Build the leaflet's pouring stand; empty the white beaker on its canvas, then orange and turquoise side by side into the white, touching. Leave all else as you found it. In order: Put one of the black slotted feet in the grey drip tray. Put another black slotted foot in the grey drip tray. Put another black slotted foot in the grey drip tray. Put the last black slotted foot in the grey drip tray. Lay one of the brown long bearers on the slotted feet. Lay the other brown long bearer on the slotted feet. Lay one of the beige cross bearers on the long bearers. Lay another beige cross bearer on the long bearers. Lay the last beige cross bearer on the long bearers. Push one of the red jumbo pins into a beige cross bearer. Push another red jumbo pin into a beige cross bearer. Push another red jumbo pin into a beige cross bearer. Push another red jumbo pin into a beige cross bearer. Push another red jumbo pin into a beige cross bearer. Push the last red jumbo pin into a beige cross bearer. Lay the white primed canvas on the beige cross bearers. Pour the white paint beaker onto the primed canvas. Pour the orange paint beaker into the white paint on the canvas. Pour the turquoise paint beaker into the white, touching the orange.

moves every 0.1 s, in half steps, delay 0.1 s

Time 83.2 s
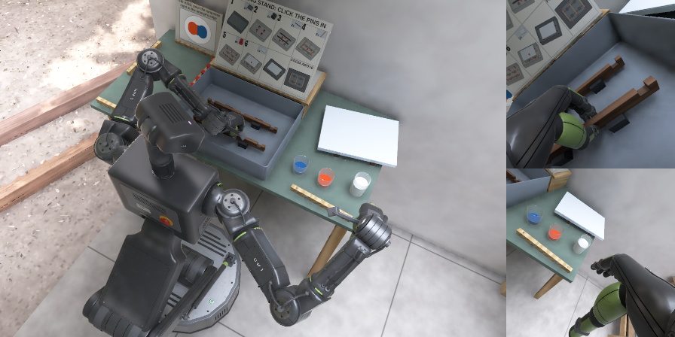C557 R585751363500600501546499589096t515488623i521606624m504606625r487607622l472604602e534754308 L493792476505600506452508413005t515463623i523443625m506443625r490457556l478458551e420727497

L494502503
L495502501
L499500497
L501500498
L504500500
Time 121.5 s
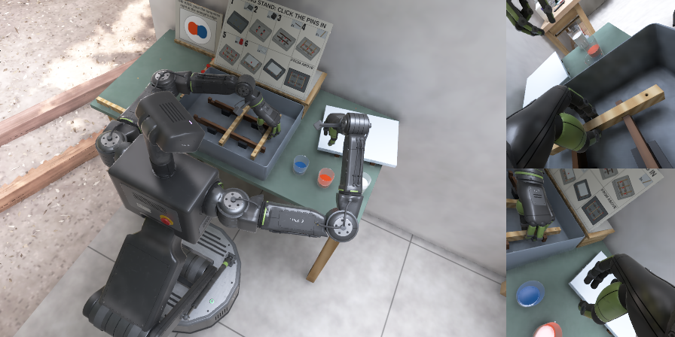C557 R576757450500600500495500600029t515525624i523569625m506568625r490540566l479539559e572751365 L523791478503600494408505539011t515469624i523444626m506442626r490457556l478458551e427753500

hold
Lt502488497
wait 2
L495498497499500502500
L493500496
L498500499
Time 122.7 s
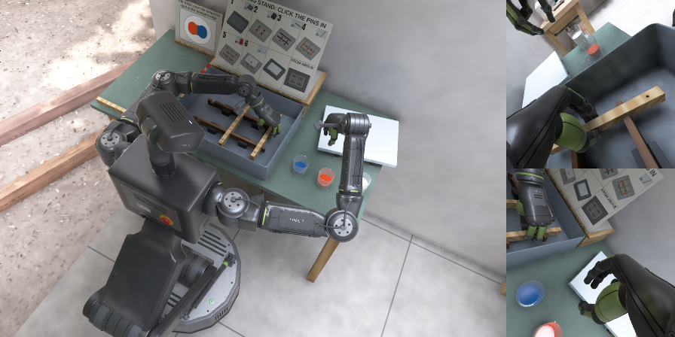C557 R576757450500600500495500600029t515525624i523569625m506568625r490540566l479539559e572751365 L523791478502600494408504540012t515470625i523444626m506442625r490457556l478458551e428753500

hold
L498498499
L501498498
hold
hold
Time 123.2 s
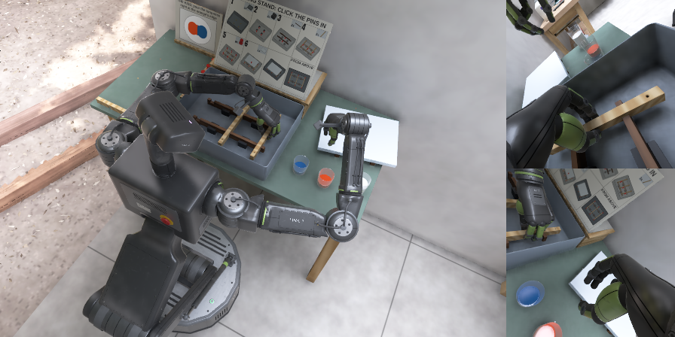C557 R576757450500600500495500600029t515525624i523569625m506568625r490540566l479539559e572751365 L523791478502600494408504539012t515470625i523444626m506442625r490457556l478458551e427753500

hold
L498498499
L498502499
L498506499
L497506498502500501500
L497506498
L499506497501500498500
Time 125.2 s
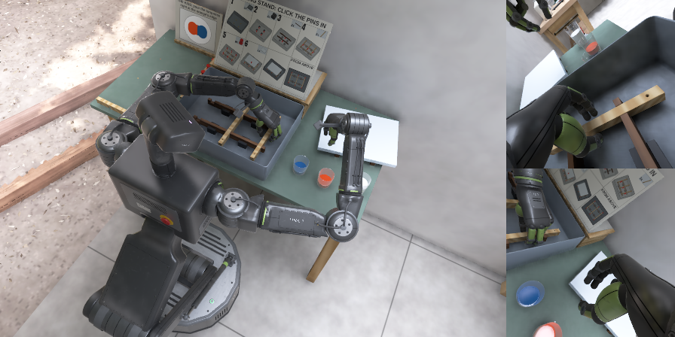C557 R576757450500600500495500600029t515525624i523569625m506568625r490540566l479539559e572751365 L523794478502600495408504539031t515478624i523431625m506432625r490459560l478459554e427755500

L497490498t500497500r500500502l500500503
L497476498500498500500i500501500r500500502l500500502
L498454499500494500500t500504500i500496500m500495500r500500502l500500502
L498434499500490500500r500500502
L495430497500488500500r500500502e502452497
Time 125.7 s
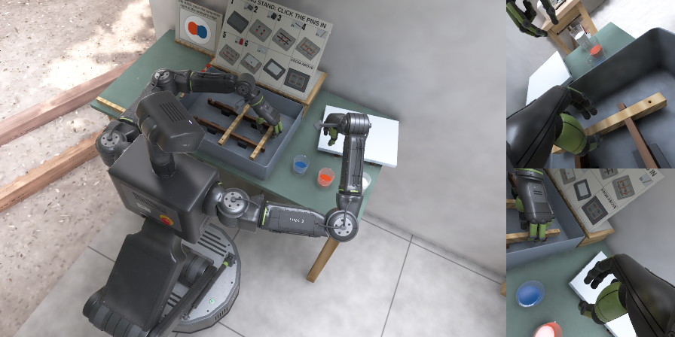C557 R576757450500600500495500600029t515525624i523569625m506568625r490540566l479539559e572751365 L523785478503600495407504536035t515478624i523428625m507427626r490459563l478460558e427750499

L491436499501486498500m500499500r500500502l501500501
L474446505501482498500r500500502
L447454511500478500500l501501501
L421464516500476500500r500501501
L403472520502472501500e404470518
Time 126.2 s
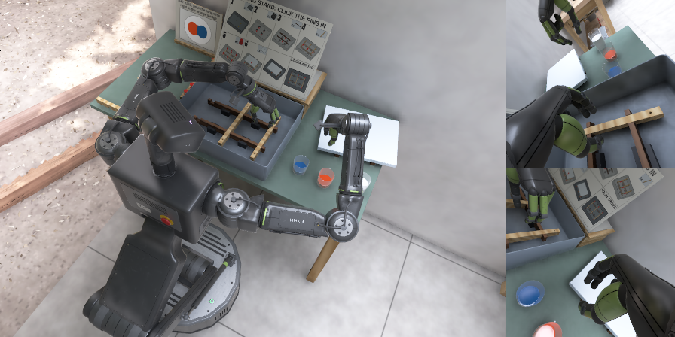C557 R576757450500600500495500600029t515525624i523569625m506568625r490540566l479539559e572751365 L513772480504600496402505519038t515479624i523427625m507426626r490459566l479461560e416740502

L393480521502472501500e397476514
L390484521500472500500e392480506
L390490521500474500500
L389494523502474501500
L389494523500474500500
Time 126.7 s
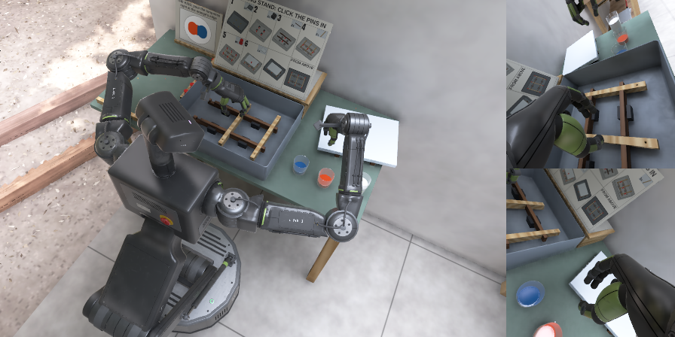C557 R576757450500600500495500600029t515525624i523569625m506568625r490540566l479539559e572751365 L484769485505600498400505493038t515479624i523427625m507426626r490460566l479461560e386736503

L390496521499474502500
L390498521501476503500
L390496521502476501500e393510461
L389496523500476500500e392514451
L389498523499474502500e398520445
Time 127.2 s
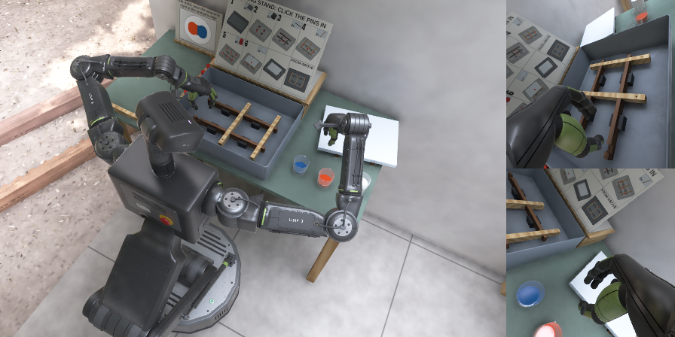C557 R576757450500600500495500600029t515525624i523569625m506568625r490540566l479539559e572751365 L455768491505600500405505470038t515479624i523427625m507426626r490460566l479461560e357740494

L389498523499474502500e405524437
L390498521502476501500
L390498521502476501500
L391498524499476502500
L391498524499474502500
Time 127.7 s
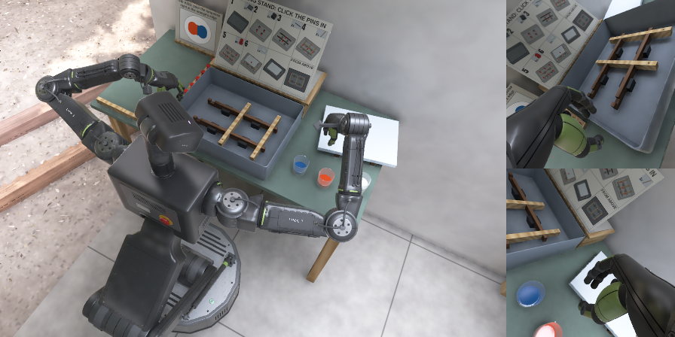C557 R575757450500600500495500600029t515525624i523569625m506568625r490540566l479539559e572751365 L423768497505600501416505446038t515479624i523427625m507426626r490460566l479461560e333748474

L389500523502474501500
L390502521502474501500
L392502522500474500500
L392504522499474502500e471534423
L392508522501474503500e478534427
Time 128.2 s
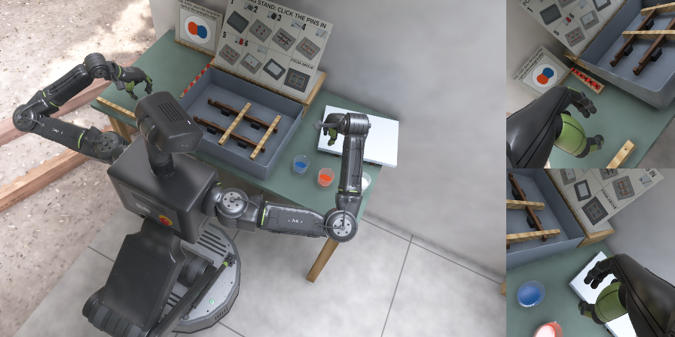C557 R575757450500600500495500600029t515525624i523569625m506568625r490540566l479539559e572751365 L396769503504600503430505429038t515479624i523427625m507426626r490460566l479461560e321758451

L398512524502472501500e486530434
L406518522502472501500e490526438
L425524517502478501500
L452532511499482502500
L478540506499484502500
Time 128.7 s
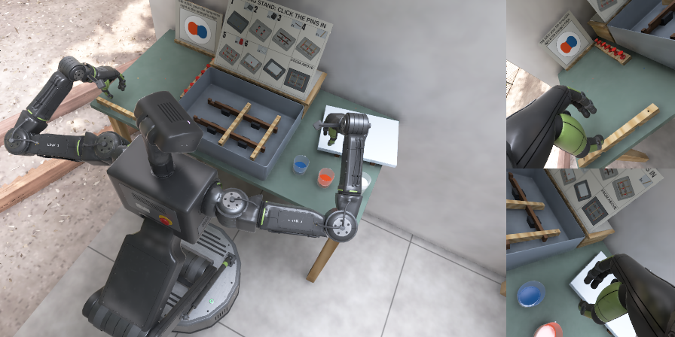C557 R575757450500600500495500600029t515525624i523569625m506568625r490540566l479539559e572751365 L374775507503600505447506415038t515479624i523427625m507426626r490460566l479461560e318764435

L494552503502486501500
L499552502502490501500
L500542500e501508482
L502526501500498500500
hold
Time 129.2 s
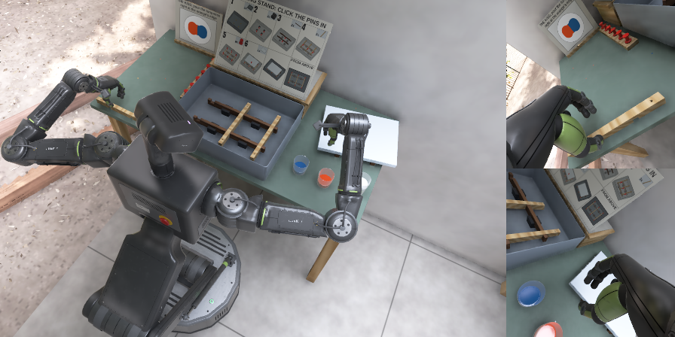C557 R575757450500600500495500600029t515525624i523569625m506568625r490540566l479539559e572751365 L374787507502600505454506411038t515479624i523427625m507426626r490460566l479461560e317766429

hold
hold
L499500502
L499502502
L501512503
L503526502
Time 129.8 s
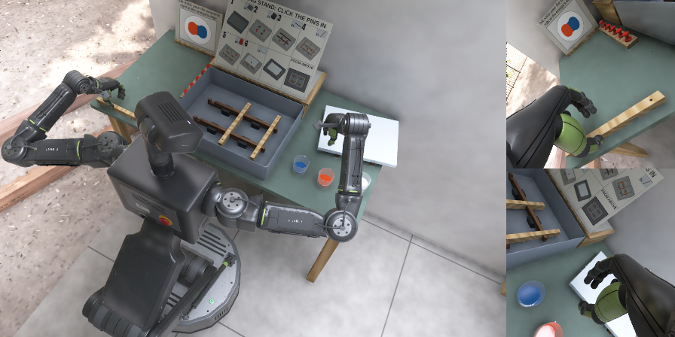C557 R575757450500600500495500600029t515525624i523569625m506568625r490540566l479539559e572751365 L373788507502600505454506411038t515479624i523427625m507426626r490460566l479461560e317766428

L502538501
L502546501497498501500
L502540501e499504490
L500530500500500500500e502508492
L499516502
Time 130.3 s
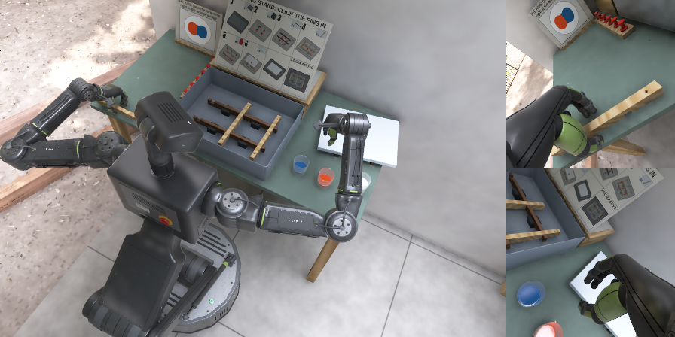C557 R575757450500600500495500600029t515525624i523569625m506568625r490540566l479539559e572751365 L374798507502600504455505411038t515479624i523427625m507426626r490460566l479461560e318766426

hold
hold
L502498501t500495500i500505500m500506500
hold
Li500505500m500506500
Lt500496500i500505500m500506500
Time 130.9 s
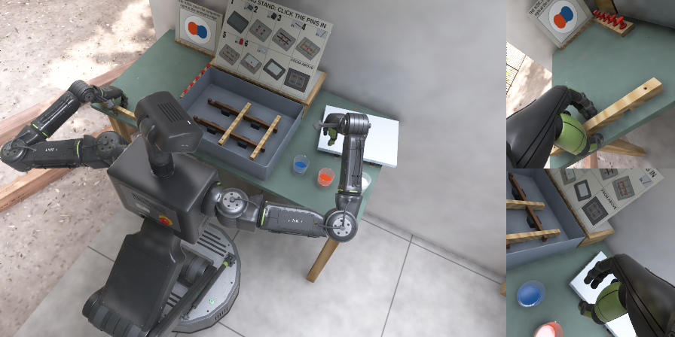C557 R575757450500600500495500600029t515525624i523569625m506568625r490540566l479539559e572751365 L374799507502600505455505411029t515475624i523431625m507432626r490460566l479461560e318767425

Lt500496500i500505500m500506500
Lt500496500i500505500m500506500
Lt500496500i500505500m500506500
Lt500496500i500505500m500506500
Lt500496500i500505500m500506499
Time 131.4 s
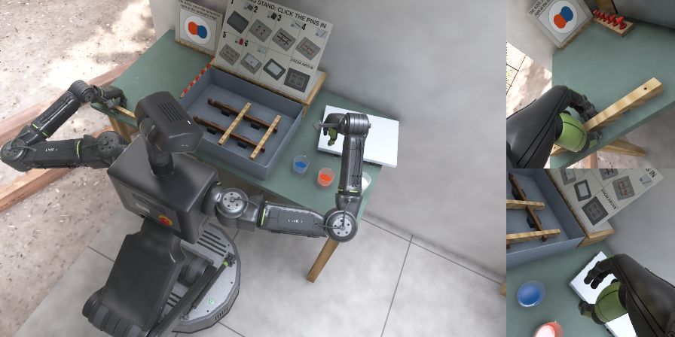C557 R575757450500600500495500600029t515525624i523569625m506568625r490540566l479539559e572751365 L374799507502600505454505411015t515470624i524439625m507440626r490460566l479461560e318767425

Lt500501500i500505500m500501499
Lt500498500i500502500m500502499
Lt500493498i500501499m499504498l500500499
Lt501488497i499503498m499506498r500500497l500500498
Lt501486496i499505498m499507497l501500497
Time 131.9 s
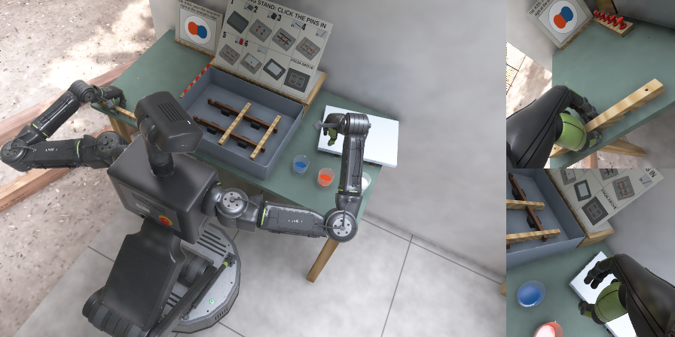C557 R575757450500600500495500600029t515525624i523569625m506568625r490540566l479539559e572751365 L374799507502600505454505411013t515470625i524442625m506442626r490460566l479461559e318767425

L500496500r500500497
L500484500r500500497l501499497
L502466501500502500500r500500497
L502442501500508500500r500500497l500500498
L501424503500516500500r500500497l500500498e501496533
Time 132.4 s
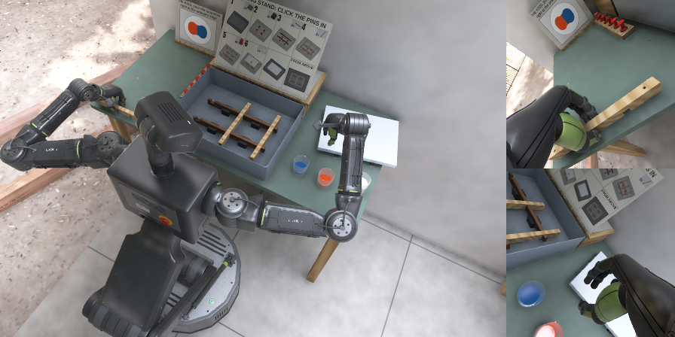C557 R575757450500600500495500600029t515525624i523569625m506568625r490540566l479539559e572751365 L374794507502600505453505412012t515469624i524442625m506443626r490460561l479460555e317766427

L501416503500522500500e503496543
L506418501500528500500r500499498l500499498
L520428502498530499500
L537438503497532501500
L559450507499534502500r499499499l500499499
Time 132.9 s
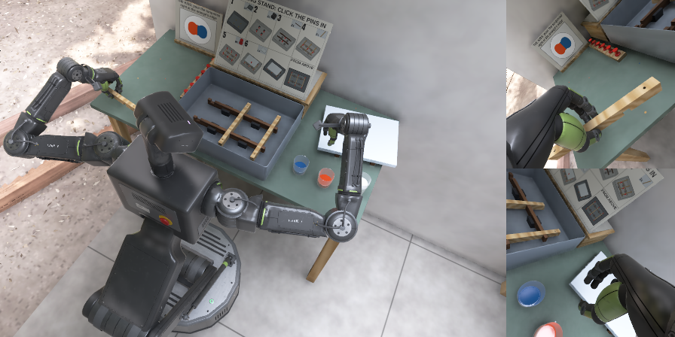C557 R575757450500600500495500600029t515525624i523569625m506568625r490540566l479539559e572751365 L376773508504600504434505425012t515469624i524442625m506443626r490459558l479460552e318762441

L577462508500536500500
L590472509500538500500
L597480508500538500500m500506498r500499499l500499499
L603486510498538499500
L606490509498538499500
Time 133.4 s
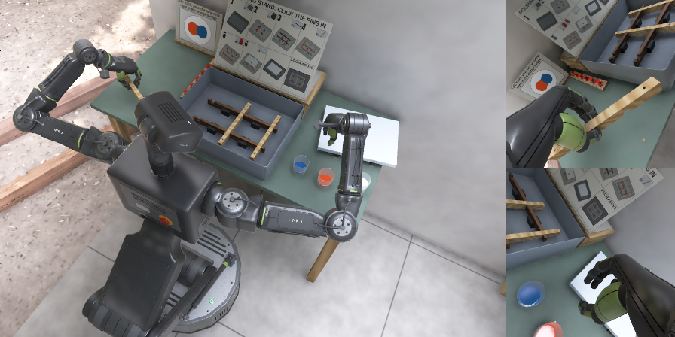C557 R575757450500600500495500600029t515525624i523569625m506568625r490540566l479539559e572751365 L399765510504600502412505452012t515469624i524442625m506443626r490458556l478458551e325753462

L611494509500538500500
L611498509501536498500
L611500509501536498500e567468576
L611502509501536498500e577470575
L609502508500538500500e583474572
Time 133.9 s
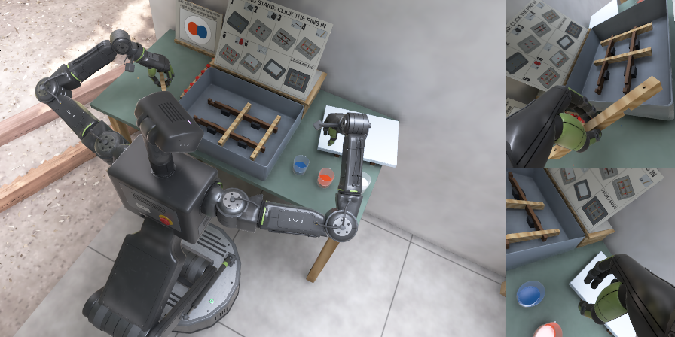C557 R575757450500600500495500600029t515525624i523569625m506568625r490540566l479539559e572751365 L428764512504600500401504485012t515469624i524442625m506443626r490458556l478458551e342745485

L607508507498538499500e587482565
L604512508501538498500e589488557
L598516506501536498500e593494550
L585520506501534498500
L568526503500532500500
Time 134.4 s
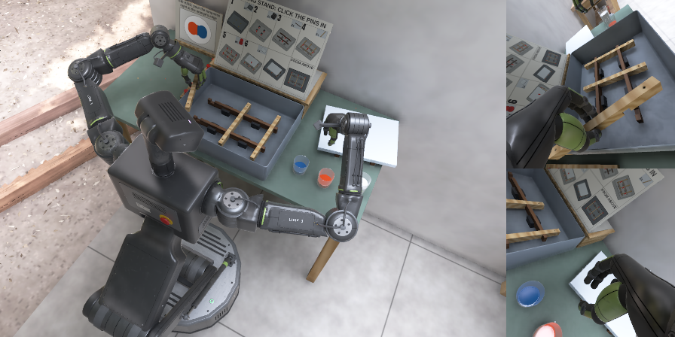C557 R576757450500600500495500600029t515525624i523569625m506568625r490540566l479539559e572751365 L456768515504600498402505520012t515469624i524442625m506443626r490458556l478458551e367742500

L541532501500526500500
L519540499501520498500
L504552500501518498500
L497558501501518498500
L496552500500512500500e499522502
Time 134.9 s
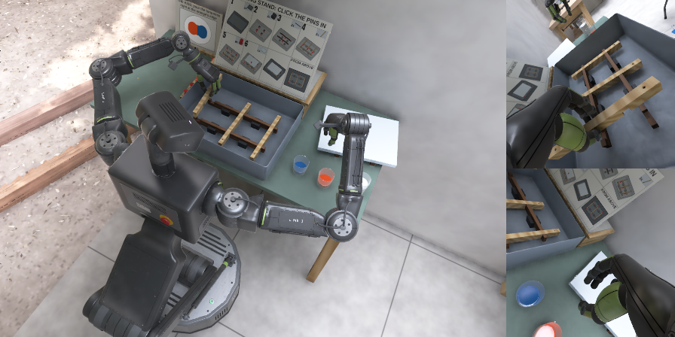C557 R576757450500600500495500600029t515525624i523569625m506568625r490540566l479539559e572751365 L465779516504600497409505541012t515469624i524442625m506443626r490458556l478458551e375748503

L498536499500506500500e502510501
L498516499
hold
hold
hold
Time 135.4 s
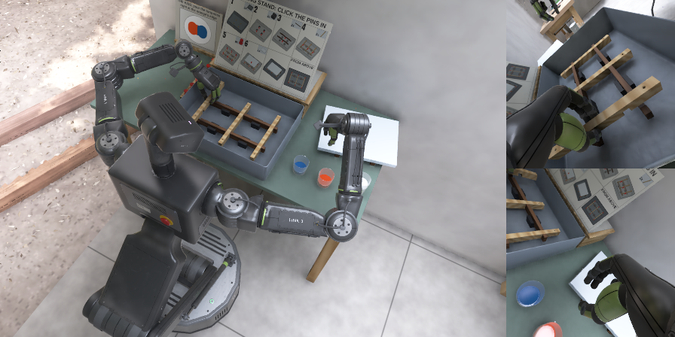C557 R576757450500600500495500600029t515525624i523569625m506568625r490540566l479539559e572751365 L465786516504600497411505545012t515469624i524442625m506443626r490458556l478458551e375750503

L496502495501502498500
L496506491502504497500
L496506491503504495500
L495504493503502495500
L496502495502502497500
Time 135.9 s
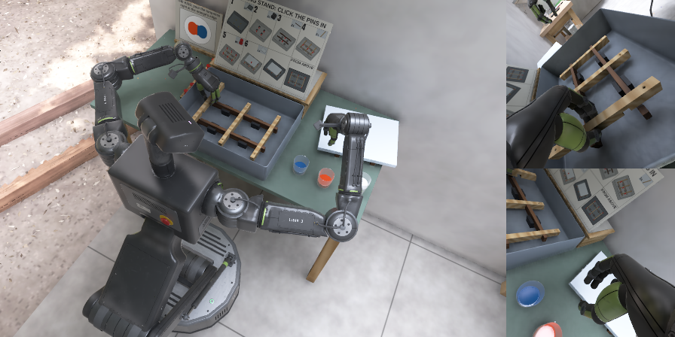C557 R576757450500600500495500600029t515525624i523569625m506568625r490540566l479539559e572751365 L464787514507600499412506547012t515469624i524442625m506443626r490458556l478458551e373751503

hold
hold
hold
L498500499
L498504499498500499500
L498508499
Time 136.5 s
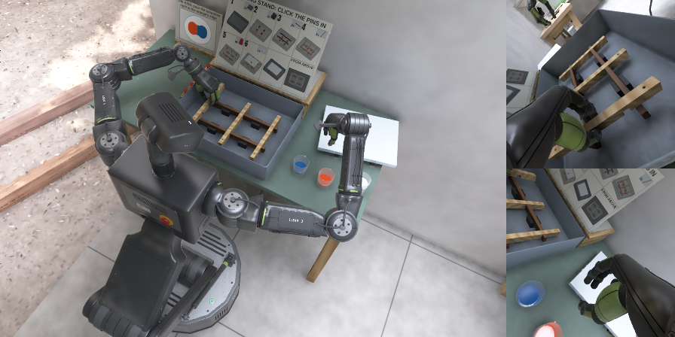C557 R576757450500600500495500600029t515525624i523569625m506568625r490540566l479539559e572751365 L464788514507600499412507548012t515469624i524442625m506443626r490458556l478458551e373752503

L498510499
L498496499
hold
Lt500488497i499506498r500499500
hold
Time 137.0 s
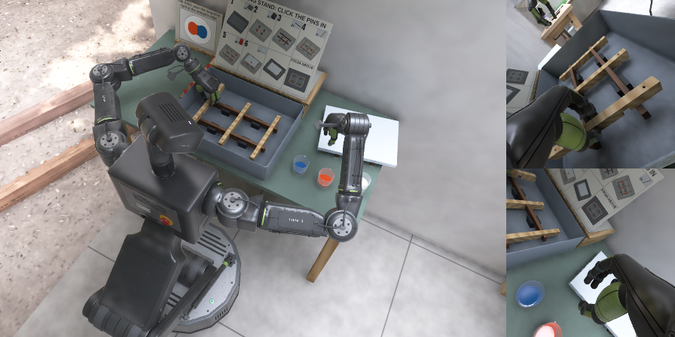C557 R576757450500600500495500600029t515525624i523569625m506568625r490540566l479539559e572751365 L464788514508600498412508548011t515469624i524442625m506442626r490458556l478458551e373752503

hold
hold
L494498494499500497500
L492500493500498496500
L495500497500498496500
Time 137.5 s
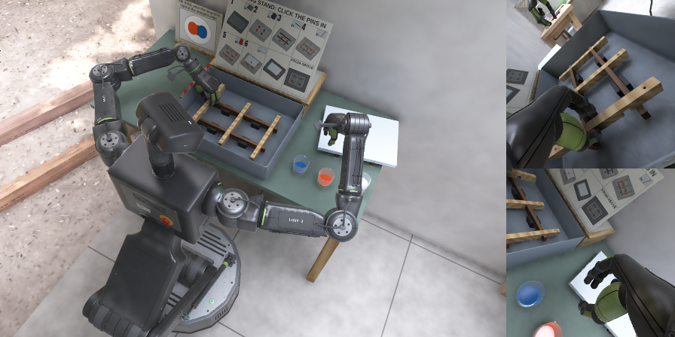C557 R576757450500600500495500600029t515525624i523569625m506568625r490540566l479539559e572751365 L464788513509600498412509547011t515469625i524442625m506442626r490457556l478458551e372753502

L501500503
L503498502
L502498497
L495498497
L490498501
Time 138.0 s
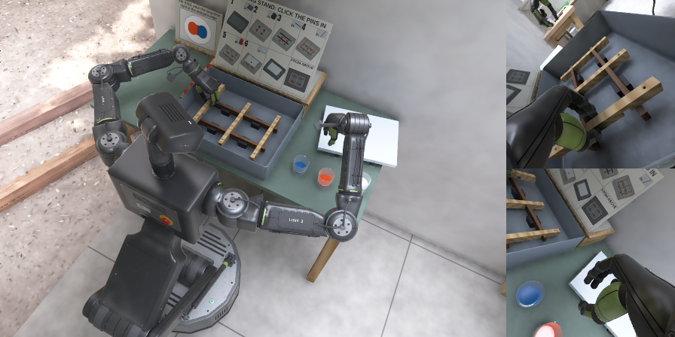C557 R576757450500600500495500600029t515525624i523569625m506568625r490540566l479539559e572751365 L465789513510599498412510547011t515469625i524442625m506442626r490457556l478458551e372753502

hold
L498498499
L501498498
hold
hold
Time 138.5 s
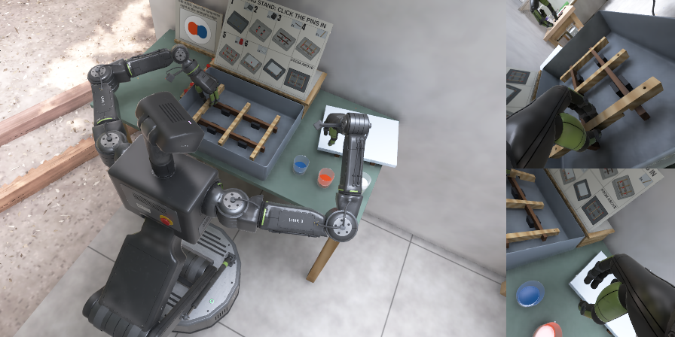C557 R576757450500600500495500600029t515525624i523569625m506568625r490540566l479539559e572751365 L464789513510599498412510547011t515469625i524442625m506442626r490457556l478458551e372753502

hold
L498500499
L498504499
L498508499
L498508499
L497508498
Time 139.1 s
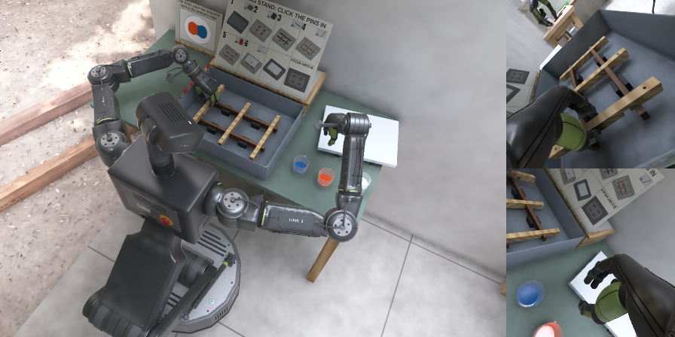C557 R576757450500600500495500600029t515525624i523569625m506568625r490540566l479539559e572751365 L464790513510599498412510547011t515469625i524442625m506442626r490457556l478458551e372754502

L497508498
L498508499
L498498499
hold
hold
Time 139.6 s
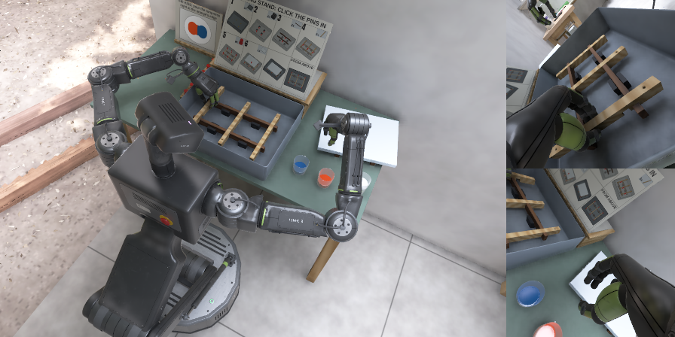C557 R576757450500600500495500600029t515525624i523569625m506568625r490540566l479539559e572751365 L464791513510599498412510547011t515469625i524442625m506442626r490457556l478458551e371754502

hold
hold
hold
L498498496
L496500495
L498500499500498500500
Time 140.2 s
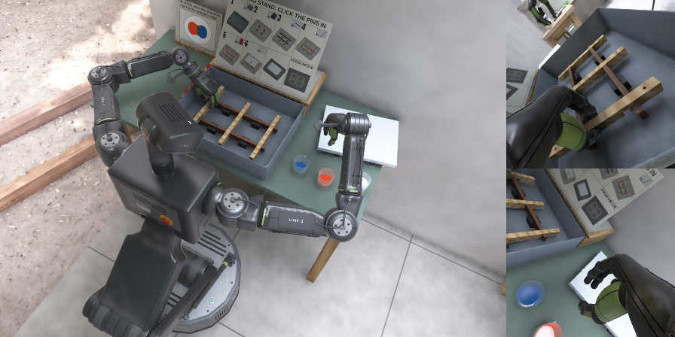C557 R576757450500600500495500600029t515525624i523569625m506568625r490540566l479539559e572751365 L464791513510599498412510547011t515469625i524442625m506442626r490457556l478458551e371754502

L502500504
L503500502
L501500498
L494500499
L490500501
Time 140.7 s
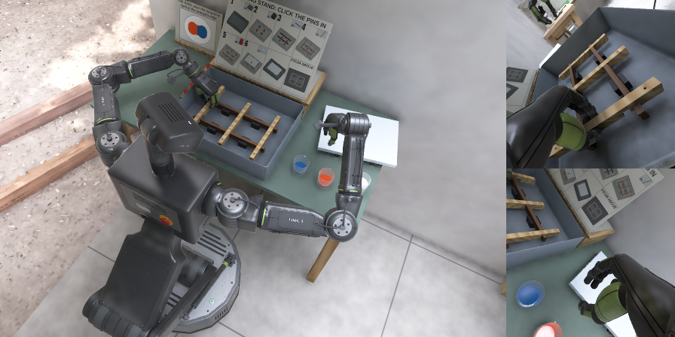C557 R576757450500600500495500600029t515525624i523569625m506568625r490540566l479539559e572751365 L464791513510599498412510546011t515469625i524442625m506442626r490457556l478458551e371754502

L493500500
L499500497
hold
hold
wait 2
L498504499
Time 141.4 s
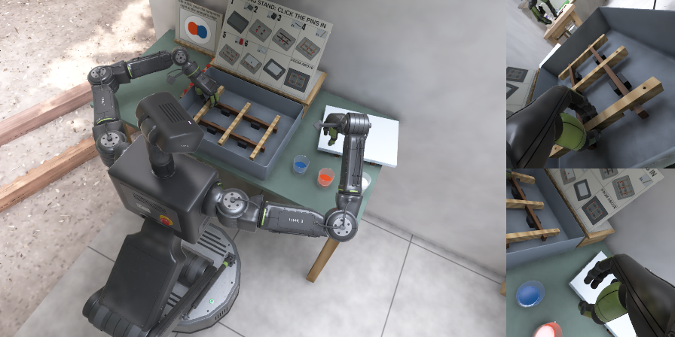C557 R576757450500600500495500600029t515525624i523569625m506568625r490540566l479539559e572751365 L464791513510599498412510546011t515469625i524442625m506442626r490457556l478458551e371754502

L498506499
L498510499t502488497i498506498m500507497
L498496499
hold
hold
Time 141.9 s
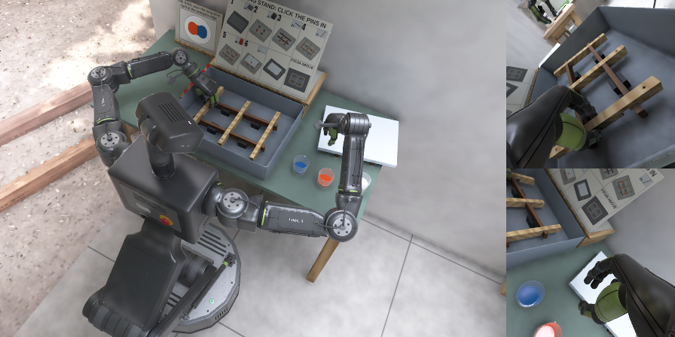C557 R576757450500600500495500600029t515525624i523569625m506568625r490540566l479539559e572751365 L464791513510599498412510546011t515469625i523442625m507443626r490457556l478458551e371755502

hold
hold
hold
L499500495502500501500
L499500495501502503500
L502502501
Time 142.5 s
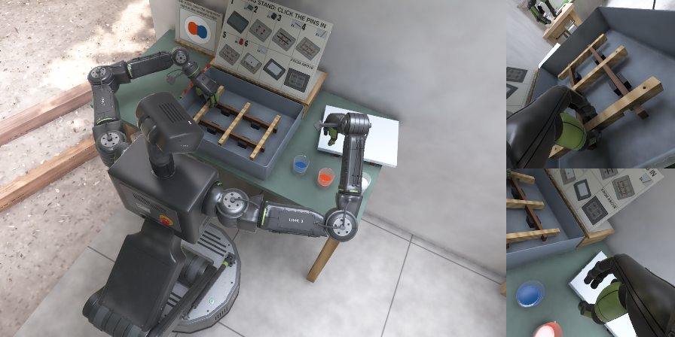C557 R576757450500600500495500600029t515525624i523569625m506568625r490540566l479539559e572751365 L464791513509600499412508547011t515469625i523442625m507443626r490457556l478458551e372754502

L504502505
L503502502
L502500497
L497500498
L492502502
